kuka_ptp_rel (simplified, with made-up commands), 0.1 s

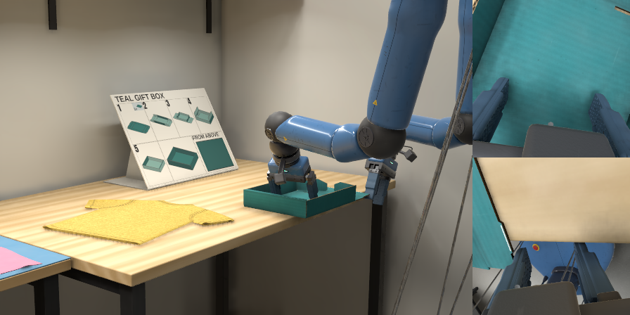R joints 34 -8 98 23 -101 -23, 346 -295 -15, 6 42 -90, -13 -90 -43, 50. L joints -22 9 85 26 -82 -65, 467 -42 20, 3 -47 -88, -100 -6 0, 92. Torso joints 699. Base. Camera -302 1498 414, 52 -84 -17, -85 -53 0

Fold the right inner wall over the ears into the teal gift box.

R: PTP_REL {A1 -0.21, A2 -0.11, A3 0.99, A4 0.11, A5 -0.72, A6 0.55}
L: GRIP(92.1)
